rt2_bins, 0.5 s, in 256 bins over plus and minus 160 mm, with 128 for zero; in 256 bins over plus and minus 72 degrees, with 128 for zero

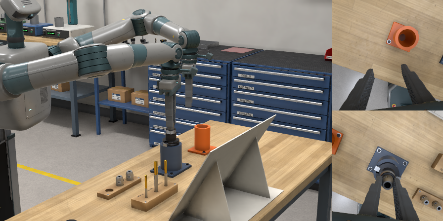R 652 23 186, 0 0 -100, 0 -100 0, 23. L 651 304 188, 0 0 -100, 18 -98 0, 58. Camera 1177 -1826 792, -27 92 -28, 96 28 -1

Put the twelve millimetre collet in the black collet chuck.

0 128 128 123 128 128 128 229 128 128 128 128 128 128 140
